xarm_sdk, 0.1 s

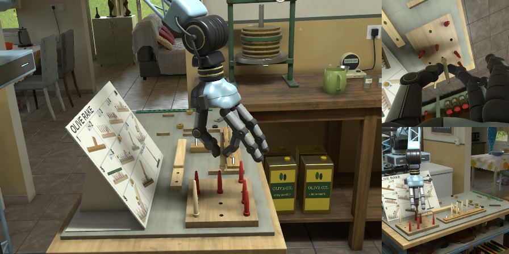R 843 -304 168, 11 -4 -99, 91 -41 11, 3, tips 0 -15 174, 30 98 175, 0 12 177, -30 103 173. Base. Camera 835 -1228 565, -6 94 -34, 100 5 -5
arm.set_servo_cartesian([843.4, -304.2, 168.3, 173.6, -0.5, 65.9])
arm.set_gripper_position(18)
arm.move_thumb(0.0, -14.5, 174.3)
arm.move_index(30.3, 97.6, 175.2)
arm.move_middle(0.0, 12.1, 176.8)
arm.move_ring(-30.3, 102.8, 173.2)
base.move(0.0, 0.0, 0.0)

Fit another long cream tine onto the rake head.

arm.set_servo_cartesian([848.3, -249.6, 176.1, 174.2, -0.1, 69.4])
arm.set_gripper_position(0)
arm.move_thumb(0.0, 14.0, 158.3)
arm.move_index(30.3, 95.3, 176.4)
arm.move_middle(0.0, -32.0, 147.8)
arm.move_ring(-30.3, 101.8, 173.3)
